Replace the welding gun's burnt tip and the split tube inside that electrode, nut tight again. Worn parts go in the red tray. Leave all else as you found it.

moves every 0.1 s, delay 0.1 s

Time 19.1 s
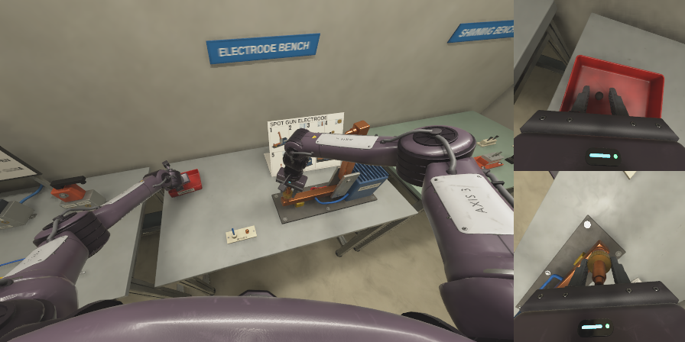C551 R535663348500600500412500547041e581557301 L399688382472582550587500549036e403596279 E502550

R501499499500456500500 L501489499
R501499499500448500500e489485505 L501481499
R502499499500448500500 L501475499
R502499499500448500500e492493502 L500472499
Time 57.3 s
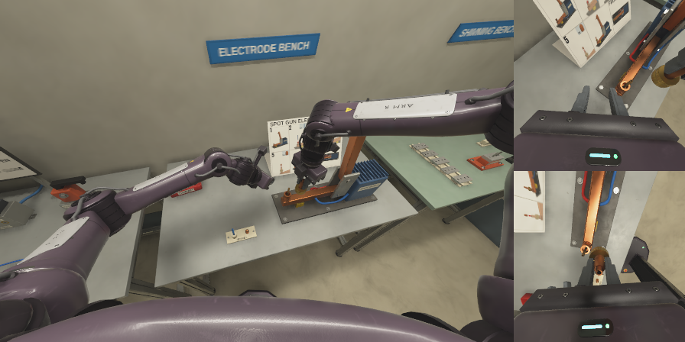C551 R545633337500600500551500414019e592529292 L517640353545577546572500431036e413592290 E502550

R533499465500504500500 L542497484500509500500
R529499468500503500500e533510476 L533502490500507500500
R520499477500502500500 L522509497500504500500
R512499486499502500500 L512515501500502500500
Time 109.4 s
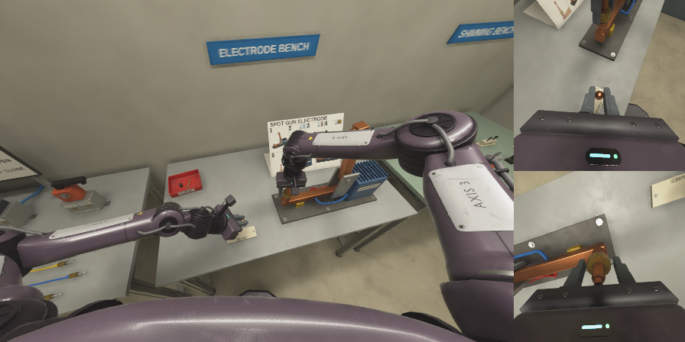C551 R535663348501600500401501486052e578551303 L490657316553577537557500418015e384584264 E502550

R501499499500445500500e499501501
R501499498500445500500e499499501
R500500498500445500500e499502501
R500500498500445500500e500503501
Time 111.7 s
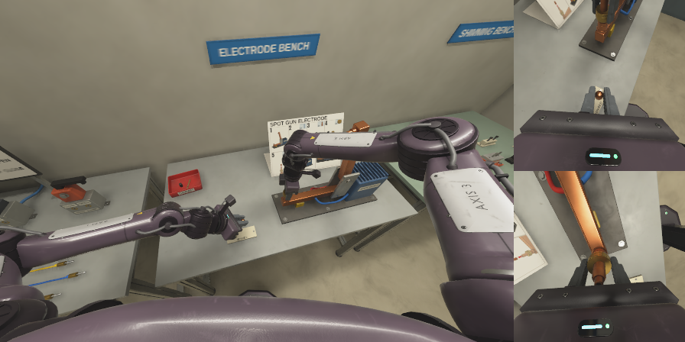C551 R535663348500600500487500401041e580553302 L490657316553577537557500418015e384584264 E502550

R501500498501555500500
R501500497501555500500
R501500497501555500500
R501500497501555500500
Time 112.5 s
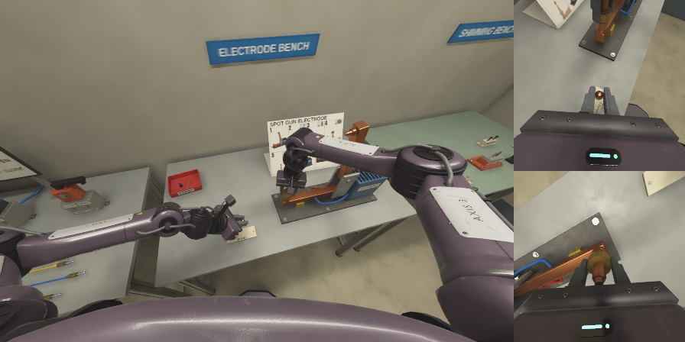C551 R535663348501600500403501524041e583566299 L490657316553577537557500418015e384584263 E502550

R499500496500555501500
R499500496500555501500e497503501
R499500497500555501500e497500501
R499500497500554501500e497501501
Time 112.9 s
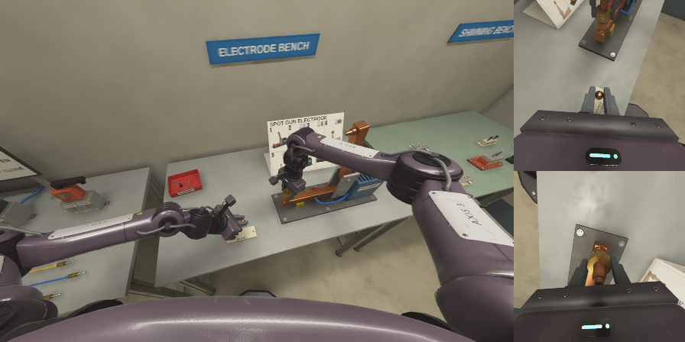C551 R535663348501600499453501588041e584570298 L490657316553577537557500418015e384584263 E502550

R498500497501554501500
R498500497501555500500e498499501
R498500498500555500500
R498500498500554501500e497501501
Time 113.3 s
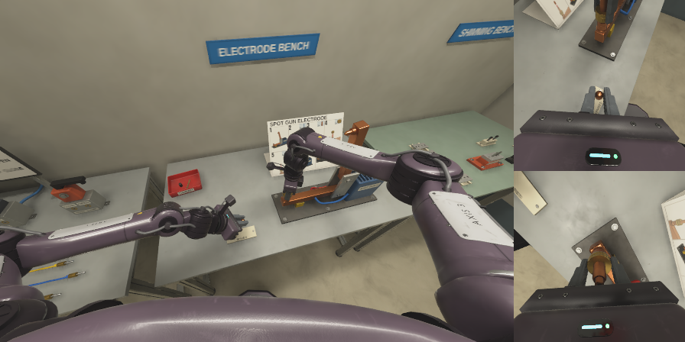C551 R535663348500600499534501594041e584570298 L490657316553577537557500418015e384584264 E502550

R498500498501555501500
R499500498501555500500e498499501
R499500499500555500500
R499500499500554500500e497500501
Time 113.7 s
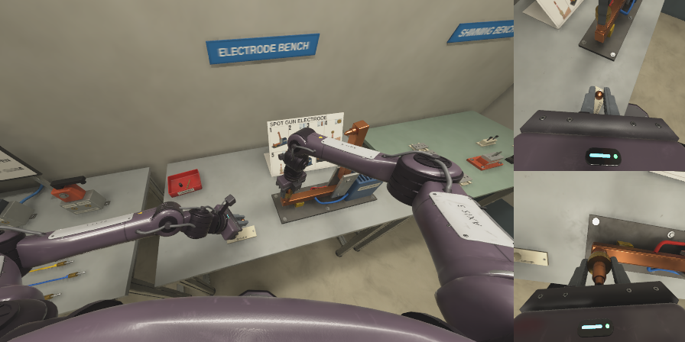C551 R535663348500600499592501538041e584571298 L490657316553577537557500418015e384584264 E502550

R499500499501555500500
R499500499501551500511e498506499
R500500499500532500500
R500500499500511500500
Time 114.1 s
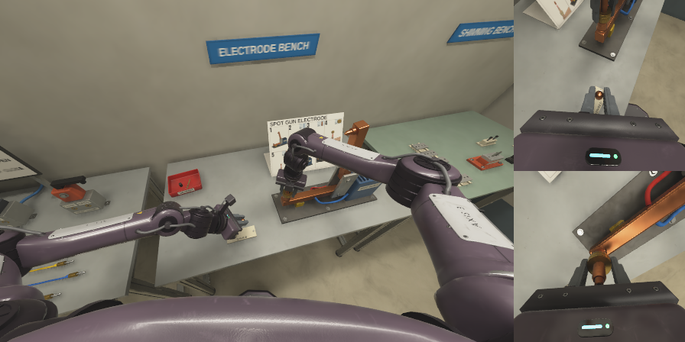C551 R535663348500600500593500464041e584572298 L490657316553577537557500418015e384584264 E502550

hold
hold
hold
hold
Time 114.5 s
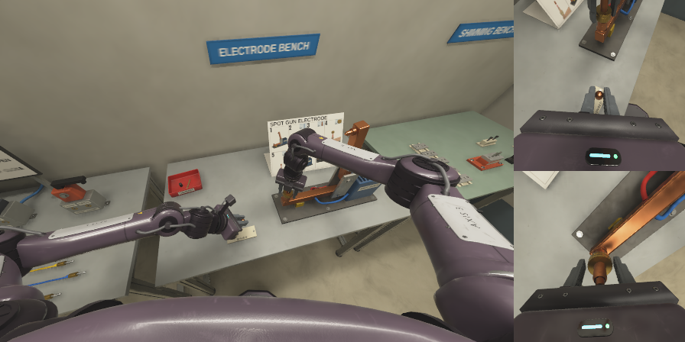C551 R535663348500600500592500460052e584573298 L490657316553577537557500418015e384584264 E502550

hold
R501498498500477500500
R501499498500454500500
R501499499500446500500e497487504
R500499499500445500500
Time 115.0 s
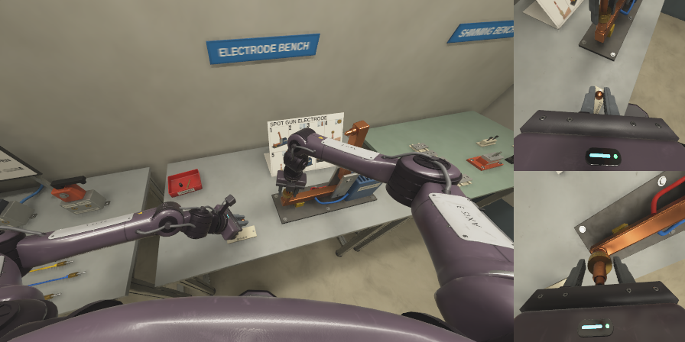C551 R535663348500600500600500493052e584571298 L490657316553577537557500418015e384584264 E502550

R500498499500445500500
R500499498500445500500
R501499498500445500500e494487504
R501499499500445500500
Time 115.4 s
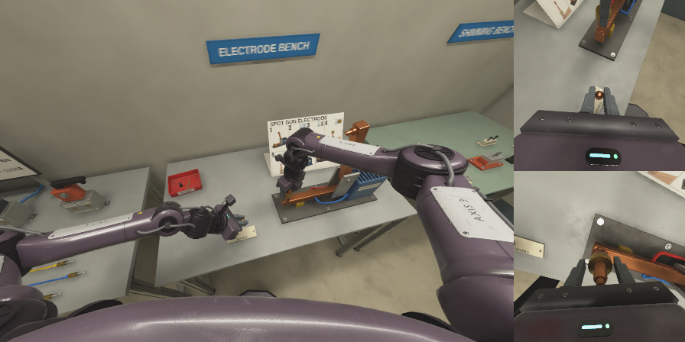C551 R535663348500600499572501570052e584566300 L490657316553577537557500418015e384584264 E502550

R501499499500445500500
R501500499500445500500
R501499499500446500500e491486505
R500499499500446500500
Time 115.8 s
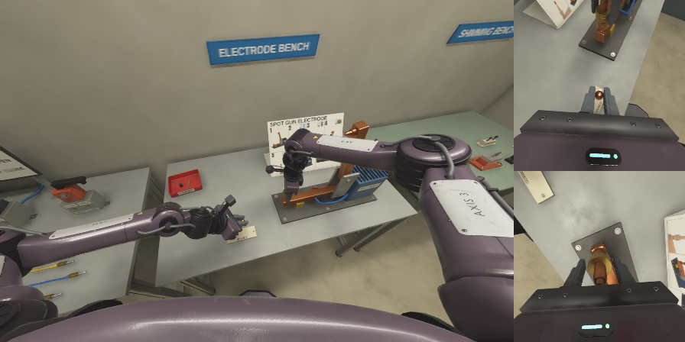C551 R535663348500600499507501600052e582560301 L490657316553577537557500418015e384584264 E502550

R500499499500445500500
R501499499500445500500
R501499498500445500500
R501499499501445500500
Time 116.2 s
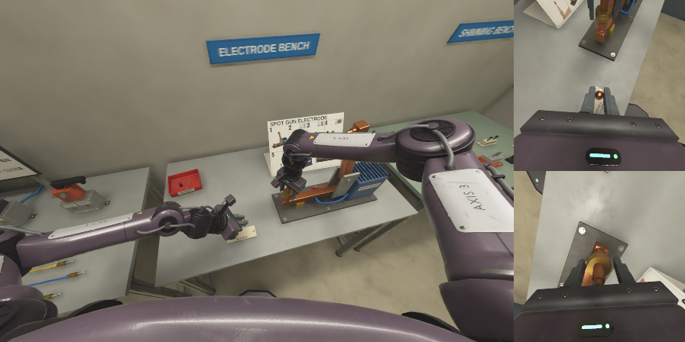C551 R535663348500600499423501564052e579554302 L490657316553576537557500418015e384584264 E502550

R501499499501445500500e497496501
R501499498500446500500e499500501
R501499498500446500500e498502500
R501500499500445499500e498504501
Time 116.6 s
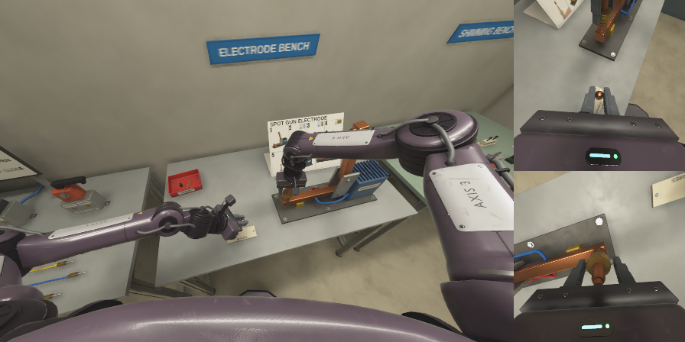C551 R535663348500600500401500486052e578551303 L490657316553577537557500418015e384584264 E502550

R501500499500445500500e497503500
R501499499500445500500e498502500
R500499498500445500500e499500501
R500499498500445500500e498503500
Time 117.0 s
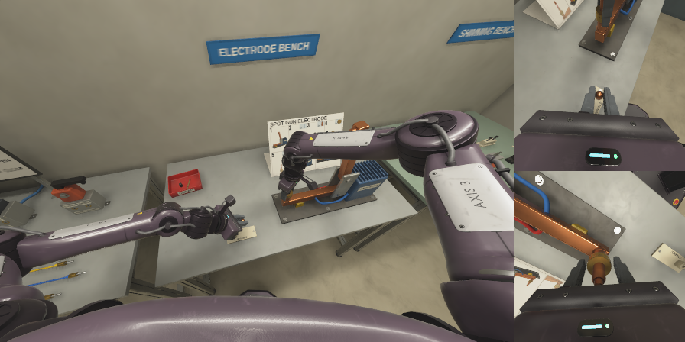C551 R535663348500600500435500424052e578551302 L490657316553577537557500418015e384584264 E502550

R501499498500445500500e498502500
R501499499500445500460e497498501
R501499500500445500460
R501499499500449499460
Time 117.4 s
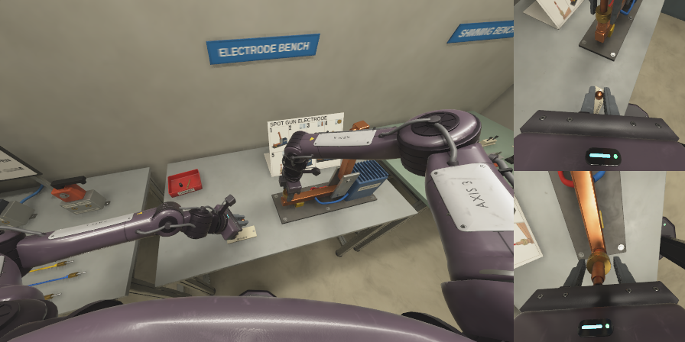C551 R535663348500600501513501401052e578550302 L490657316553576537557500418015e384584264 E502550

R500499499500469499500
R500499498500489500500
R501499498500498501460
R501499499500500500490
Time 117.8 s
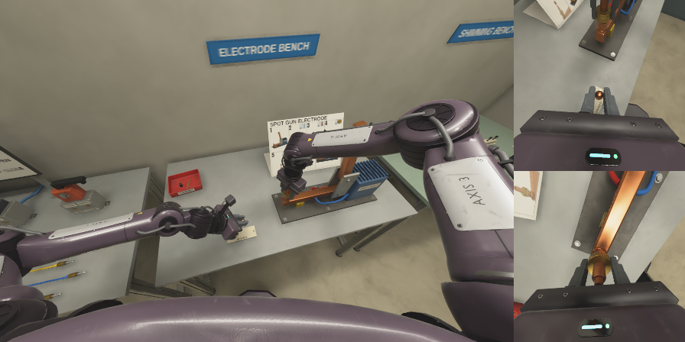C551 R535663348500600500567500426040e576547303 L490657316553577537557500418015e384584264 E502550

R501499499500501500490
R501499499500501501490
hold
hold
hold
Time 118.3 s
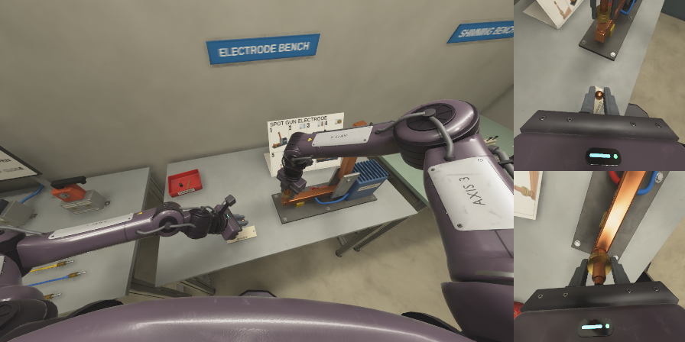C551 R535663348500600500567500425040e575547303 L490657316553577537557500418015e384584264 E502550

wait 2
R500499499501523500500
R500500499501546500500
R501500499501554501500
R501500499501555501500
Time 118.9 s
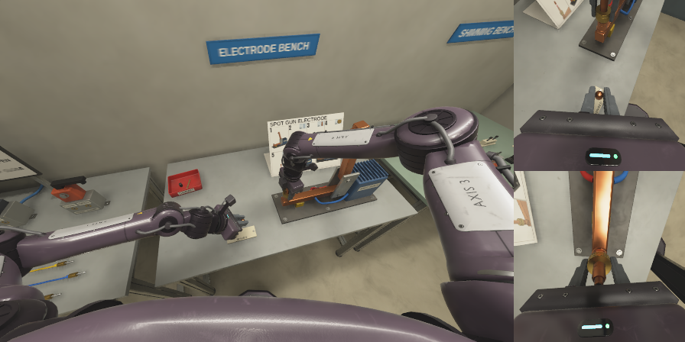C551 R535663348500600500528500404040e577550303 L490657316553577537557500418015e384584264 E502550

R501500498501555501500
R501500498501555501500
R501500498501555500500
R501500498501555500500
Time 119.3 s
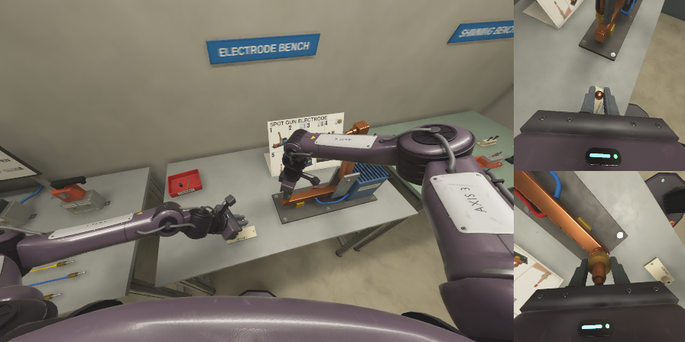C551 R535663348500600500457500410040e581556301 L490657316553577537557500418015e384584264 E502550

R501500497501555500500
R500500497501555500500
R500500497501555500500
R500500497501555500500
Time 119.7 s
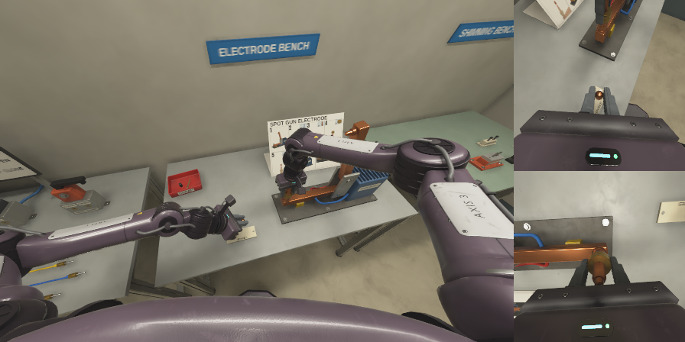C551 R535663348500600499402500482040e583563300 L490657316553577537557500418015e384584263 E502550

R500500497501555500500
R500500497500554500500
R499500497500554500500e497509499
R499500497500555500500
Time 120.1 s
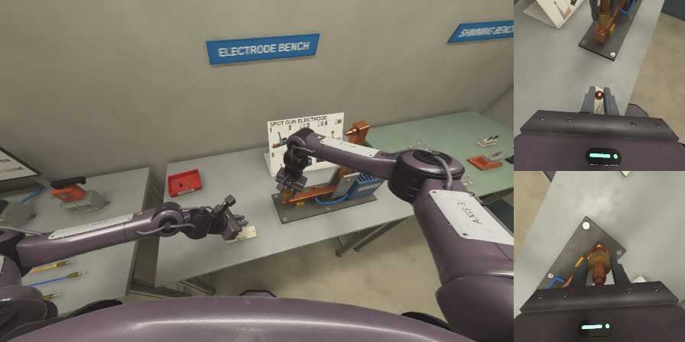C551 R535663348500600500421500561040e584569299 L490657316553577537557500418015e384584264 E502550

R499500497500555500500e496503501
R499500497500555500500
R499500497500554500500e497499501
R499500497500554500500
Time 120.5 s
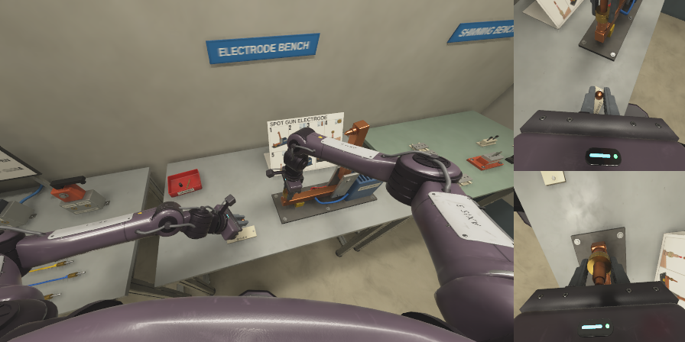C551 R535663348500600499482501598040e584571298 L490657316553577537557500418015e384584264 E502550

R499500498500555500500e497501500
R499500498500555501500e497501501
R499500498501555501500e499499501
R499500498501555500500
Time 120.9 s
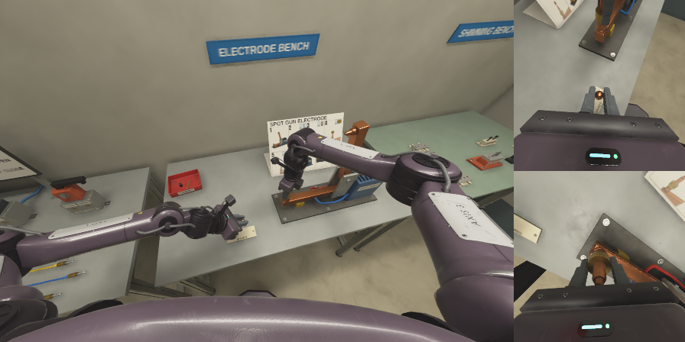C551 R535663348500600499569501573040e584571298 L490657316553577537557500418015e384584264 E502550

R499500498501555500500e498502500
R499500499501555500500
R499500499501554500500
R499500499501551500512e498510498
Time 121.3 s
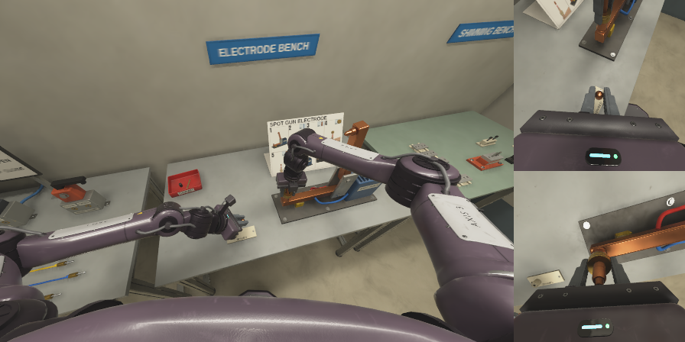C551 R535663348500600499600500498040e584572298 L490657316553577537557500418015e384584264 E502550

R500500499501532500500
R500500499501511500500
hold
hold
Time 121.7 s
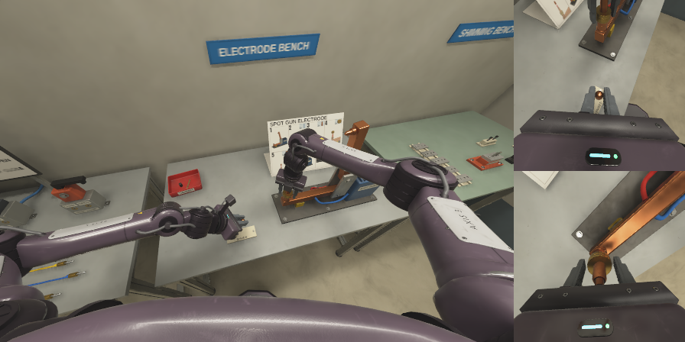C551 R535663348500600500592500460052e584574297 L490657316553577537557500418015e384584264 E502550

R501499498
hold
hold
hold
R500499499500477500500
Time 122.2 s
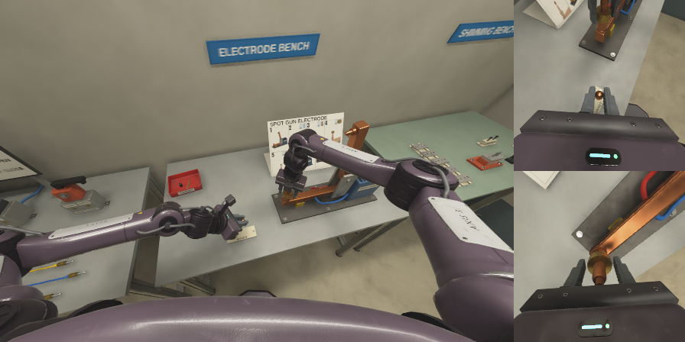C551 R535663348500600500592500460052e585574297 L490657316553577537557500418015e384584264 E502550

R500499499500454500500
R500499499500446500500e496487505
R501499499500445500500
R501498499500445500500
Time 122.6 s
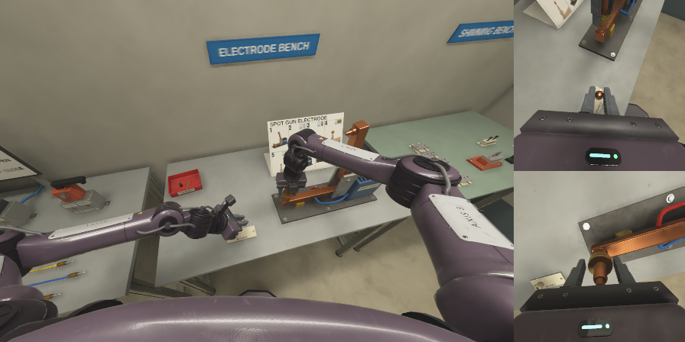C551 R535664348499600500599501514052e584571298 L490657316553577537557500418015e384584264 E502550

R501499498500445500500
R501499499500445499500
R501499499500445499500e493486505
R500499498500445500500
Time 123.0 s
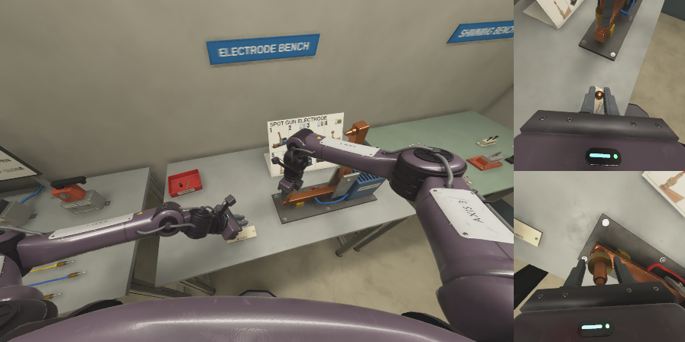C551 R535664348499600500564501577052e584567299 L490657316553577537557500418015e384584264 E502550

R500499498500445500500
R501499499500445500500
R501499499500446500500e491487505
R501499499500446499500
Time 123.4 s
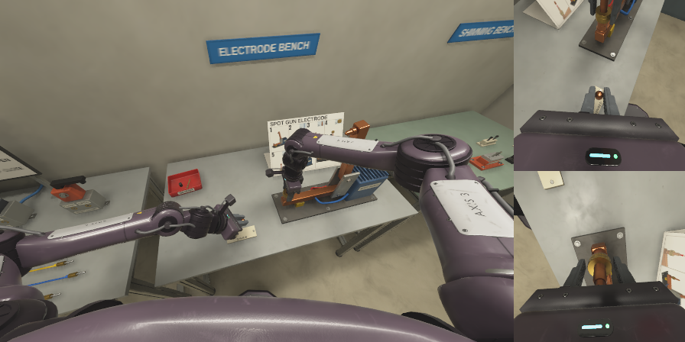C551 R535663348500600499475501597052e582560301 L490657316553576537557500418015e384584264 E502550

R501499499500445499500
R501499499500445500500
R500499499500445500500e490486503
R501499498500445500500
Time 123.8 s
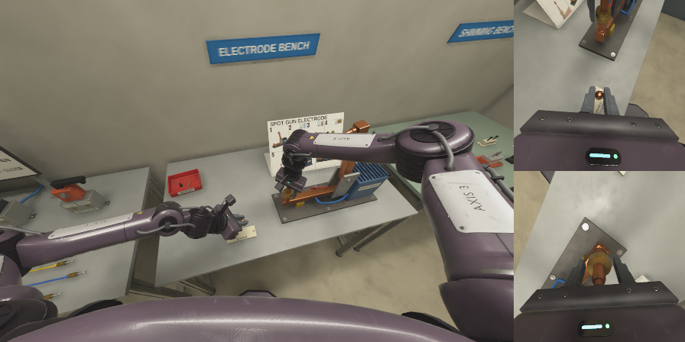C551 R535663348501600500412501547052e579554302 L490657316553577537557500418015e384584264 E502550

R501499498500446500500e496496501
R501500499500446500500e499502501
R501500499500445500500e500503501
R501500499500445500500e499501501
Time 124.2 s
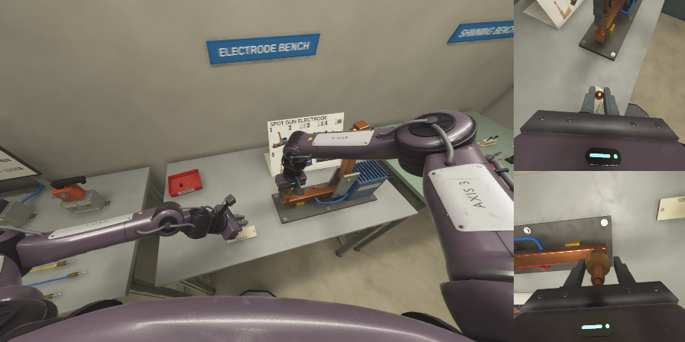C551 R535663348501600500406501466052e578551303 L490657316553577537557500418015e384584264 E502550

R501500498500445500500e498502500
R500498499500445500500e499500501
R500499498500445500500e497502500
R501500498500445499500e499503501
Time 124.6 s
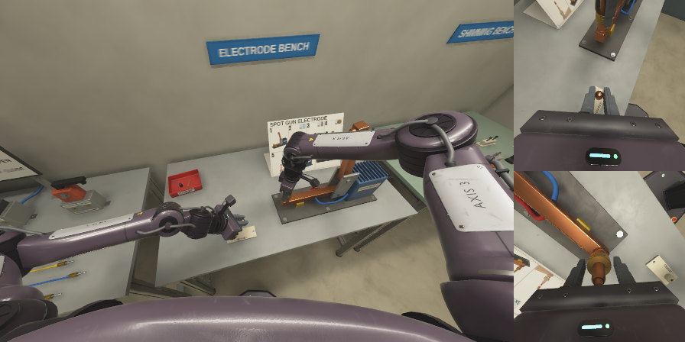C551 R535664348500600501462501407052e578551302 L490657316553577537557500418015e384584264 E502550

R501499499500445499460
R501498500500446500460e493492502
R500499499500449500460
R501500498500468500500
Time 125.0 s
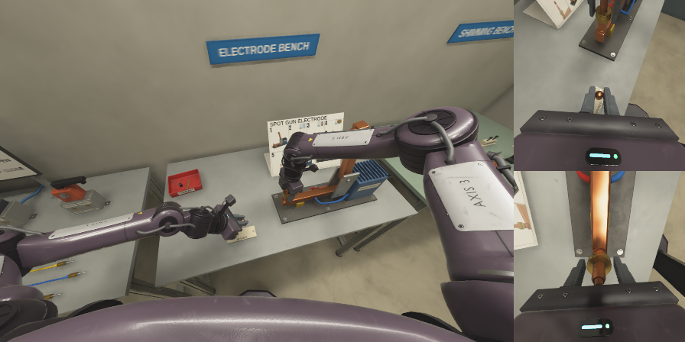C551 R535664348500600501543501410052e577550303 L490658316553577537557500418015e384584264 E502550

R501500498
R501499499500499500460
R501498499500500500490
R501498499500500500490
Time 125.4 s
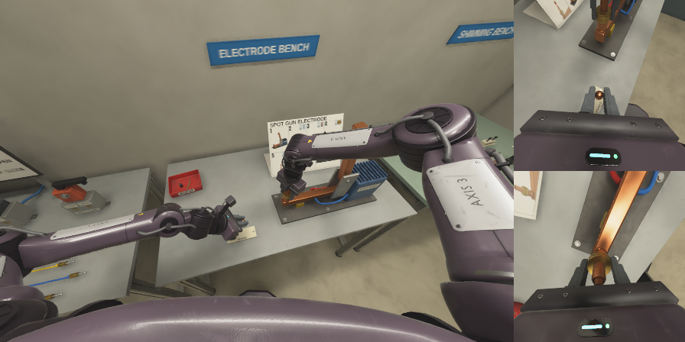C551 R535665348500600501567501426041e576548303 L490658316553576537557500418015e384585264 E502550

R501498499500500500490
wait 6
R501499499500523500500
R501499499500547500500
R501499499500555501500
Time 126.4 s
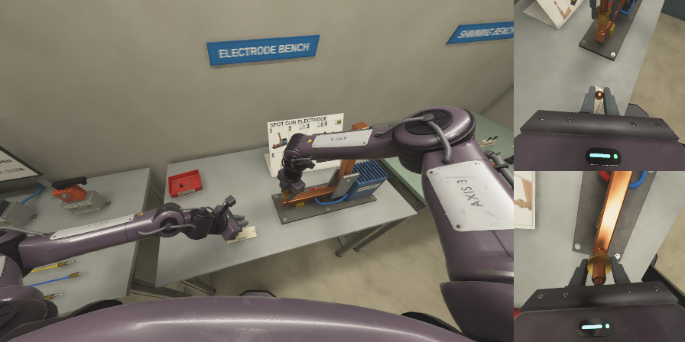C551 R535665348500600500547500412041e576549303 L490658316553577537557500418015e384585264 E502550

R501499499501555501500
R501499498501555500500
R501499498501555500500
R501499498501555500500
